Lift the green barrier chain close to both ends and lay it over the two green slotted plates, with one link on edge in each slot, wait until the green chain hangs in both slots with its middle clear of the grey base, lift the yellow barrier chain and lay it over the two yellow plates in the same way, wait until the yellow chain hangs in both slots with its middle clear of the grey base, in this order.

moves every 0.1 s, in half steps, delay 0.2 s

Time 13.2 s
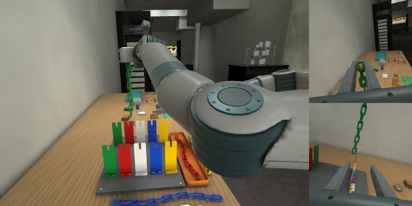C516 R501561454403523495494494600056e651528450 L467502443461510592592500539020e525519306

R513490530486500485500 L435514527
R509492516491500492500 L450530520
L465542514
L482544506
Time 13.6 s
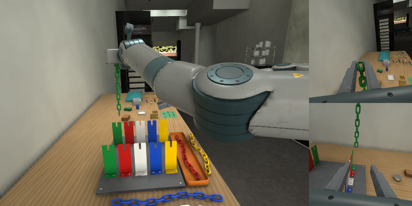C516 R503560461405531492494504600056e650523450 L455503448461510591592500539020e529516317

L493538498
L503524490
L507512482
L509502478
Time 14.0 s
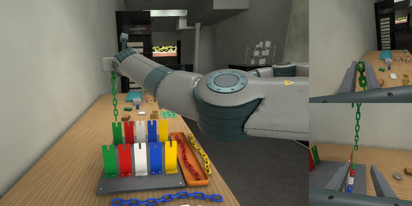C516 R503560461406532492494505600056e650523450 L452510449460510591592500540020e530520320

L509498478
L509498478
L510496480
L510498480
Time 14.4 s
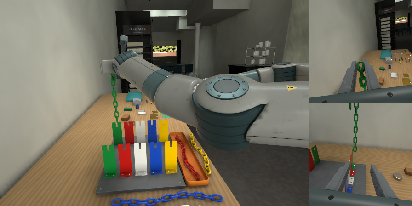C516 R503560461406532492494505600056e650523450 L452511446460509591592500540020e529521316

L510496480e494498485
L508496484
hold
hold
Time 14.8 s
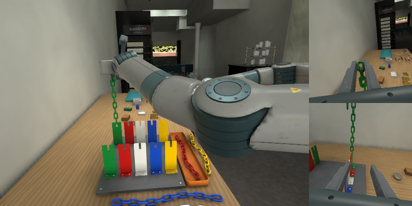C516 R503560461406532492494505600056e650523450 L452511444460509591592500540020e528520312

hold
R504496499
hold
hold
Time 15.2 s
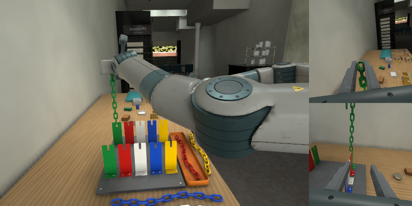C516 R503560461406532492494505600056e650523450 L452511443460510591592500540020e527520312

hold
L508496497
L510496497
L512496496
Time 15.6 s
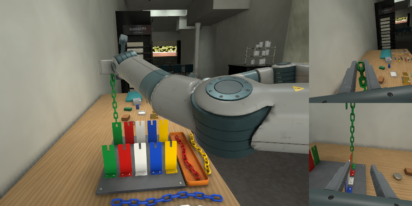C516 R503560461406532492494505600056e650523450 L452511443460510591592500540020e527520312

hold
hold
hold
hold
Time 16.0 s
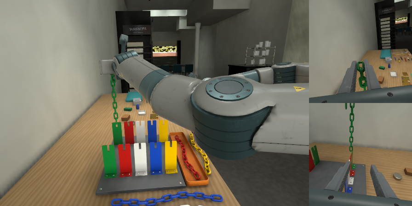C516 R503560461406532492494505600056e650523450 L453511443460510591592500540020e527520311

L507496500496496498500
L508496501492494496500
L508494504485488494500
L508496507479482488500
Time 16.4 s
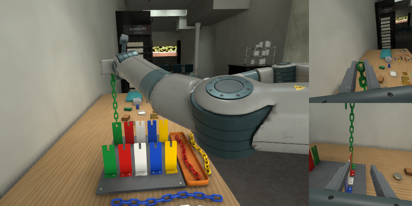C516 R503560461406532492494505600056e650523450 L453511443459511591591500541020e527519311

L504498509475478486500
L502498509475476486500
L500500507479480488500
L502500509484484492500
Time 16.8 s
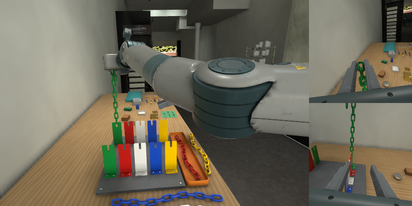C516 R503560461406532492494505600056e650523450 L453511445452525584587500550020e528511315

L502502509
L503502510
L501504512
L502504513
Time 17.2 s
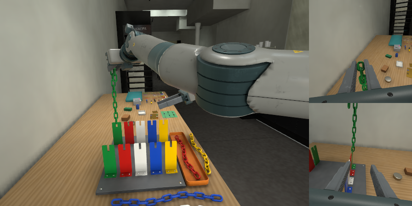C516 R503560461406532492494505600056e650523450 L452512446447532579583500556020e530507320

L504504512
L502504509
L499502506
L500502503
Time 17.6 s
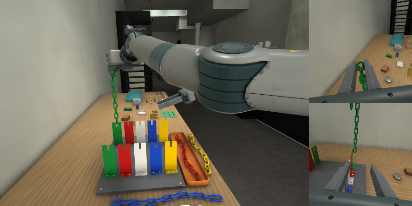C516 R503560461406532492494505600056e650523450 L452513449447532578583500556020e532507324

L498500501
L497500500
L496498498
L498498497
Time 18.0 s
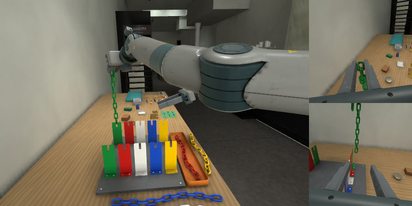C516 R503560461406532492494505600056e650523450 L451513449447532578583500556020e533508326

L501500492
L506498488
L508498481
L510498477
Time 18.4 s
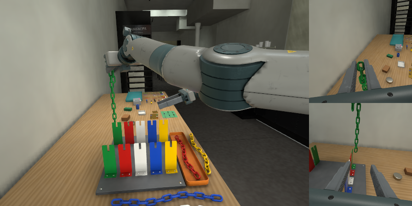C516 R503560461406532492494505600056e650523450 L450514449447532578583500556020e533508326

L514498475
L515498476
L515498476
L516498478
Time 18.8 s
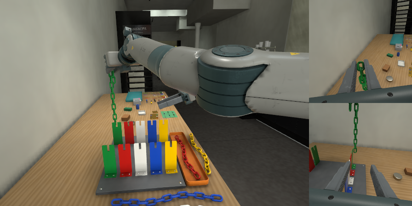C516 R503560461406532492494505600056e650523450 L451514446447532578583500556020e530509321

L514498479e493500480
L514498482
L514498485
L512498486
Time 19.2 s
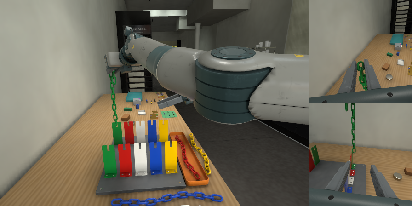C516 R503560461406532492494505600056e650523450 L452514443447532578583500556020e528509316

L513496490
L511498492
hold
L509498496
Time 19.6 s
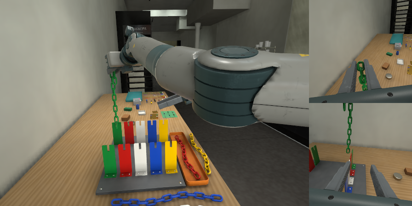C516 R503560461406532492494505600056e650523450 L453514441447532578583500556020e528509313

hold
L506496498
hold
hold
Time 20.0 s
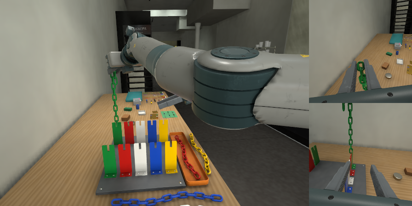C516 R503560461406532492494505600056e650523450 L454514440447532578583500556020e527509312

hold
hold
hold
L504498499
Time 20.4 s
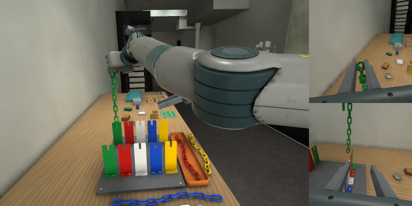C516 R503560461406532492494505600056e650523450 L454514440447532578583500556020e527509312

hold
hold
L504492502
L502484503
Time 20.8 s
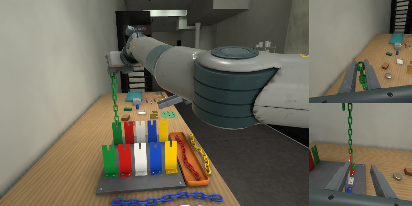C516 R503560461406532492494505600056e650523450 L454514441447532578583500556020e527509312

L502474509
L500468510
L501468514
L499474516
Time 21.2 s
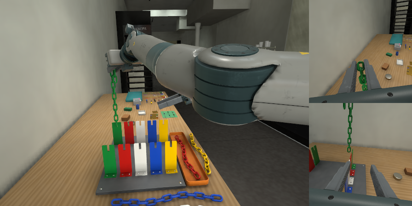C516 R503560461406532492494505600056e650523450 L453511442447532579583500556020e528508315

L500484517
L499490516
L501496514
L500502513
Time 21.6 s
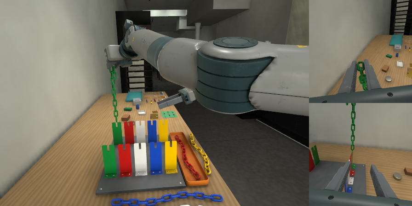C516 R503560461406532492494505600056e650523450 L452509445447532579583500556020e530506319

L502510509
L503520508
L504526502
L507528500
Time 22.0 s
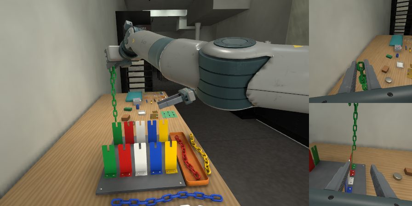C516 R503560461406532492494505600056e650523450 L452510447447532578583500556020e531506322

L510522497
L512516496
L515506496
L516500498
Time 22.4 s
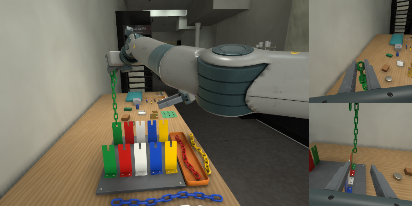C516 R503560461406532492494505600056e650523450 L452514447447532578583500556020e531509321

L516498498
L516498498
L518498497
L518498497
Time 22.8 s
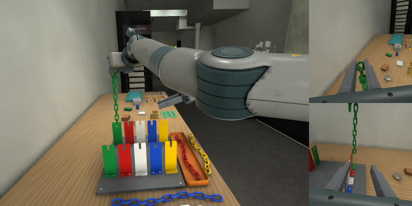C516 R503560461406532492494505600056e650523450 L454515447447532578583500556020e530509320

L518498497
L516496498
L513496498
L512496499
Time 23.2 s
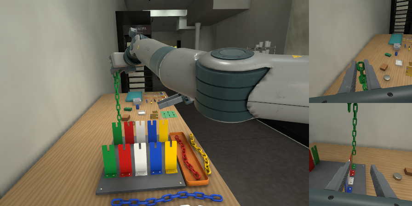C516 R503560461406532492494505600056e650523450 L456515447447532578583500556020e530510318

hold
hold
hold
L506498501
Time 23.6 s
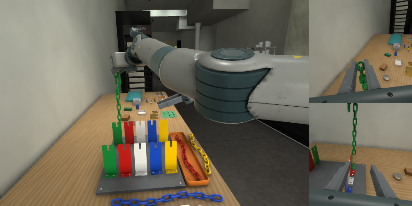C516 R503560461406532492494505600056e650523450 L456515447447532578583500556020e529510318

L502498503
L500498507
L500496510
L500496513
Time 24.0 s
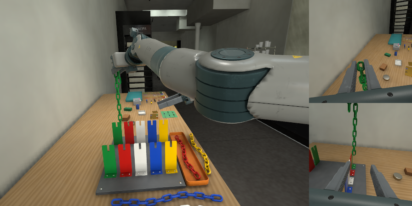C516 R503560461406532492494505600056e650523450 L456515447447532578583500556020e530510319

L498496511
L498496507
L497496500
L496496491
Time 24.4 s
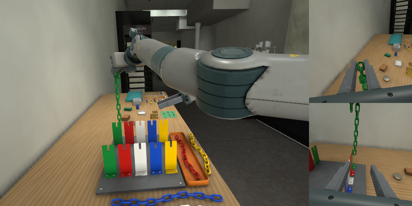C516 R503560461406532492494505600056e650523450 L455515449447532578583500556020e531509322

L495498484
L494498479e498496497
L494498479
L497496480
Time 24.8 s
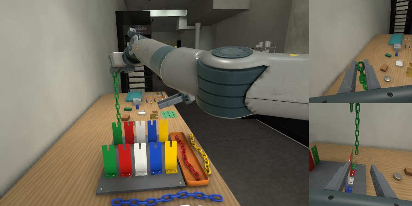C516 R503560461406532492494505600056e650523450 L454515448447532578583500556020e531509321

L500496480
L502498479
L502500476
L503500478
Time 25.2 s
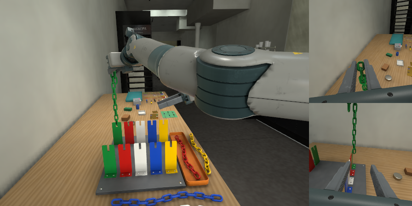C516 R503560461406532492494505600056e650523450 L452514445447532578583500556020e529509318

L503498480
L502498483
hold
hold
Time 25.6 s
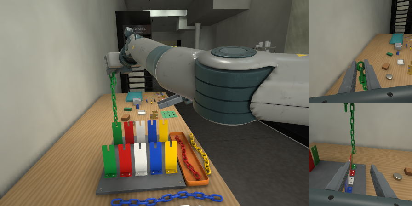C516 R503560461406532492494505600056e650523450 L452515442447532578583500556020e528509315

L505496496
hold
hold
hold
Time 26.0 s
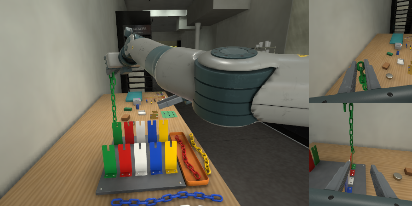C516 R503560461406532492494505600056e650523450 L452515441447532578583500556020e528509314

L506498501500494500500
L505498504500486500500
L506498511500476500500
L506496515500466500500
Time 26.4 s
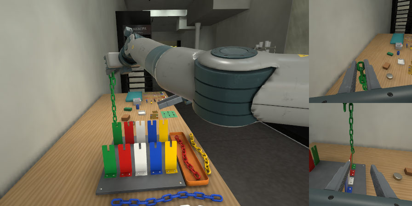C516 R503560461406532492494505600056e650523450 L452515441445533577581500558020e528509315

L506494518500458500500
L504492519501452502500
L503492520501450502500
L502492519501448502500
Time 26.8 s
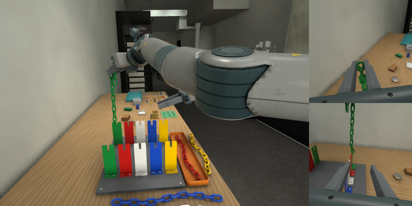C516 R503560461406532492494505600056e650523450 L452515444431533565568500573020e531509323

L503492518501450502500
L505494514500456503500
L509494508498466501500
L508496501498476501500
